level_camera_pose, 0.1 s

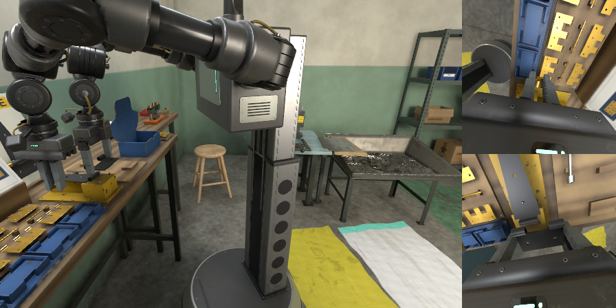R -392 297 683, 1 100 0, 5 0 100, 90. L -416 284 521, 0 100 0, -100 0 5, 15. Base. Camera 396, 0 37 93, 100 0 0
R402574421501600500505500600090 L396571380500600500400500505015 B500500500

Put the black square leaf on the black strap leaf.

R402578416500600500505500600080 L396571380500600500400500505000
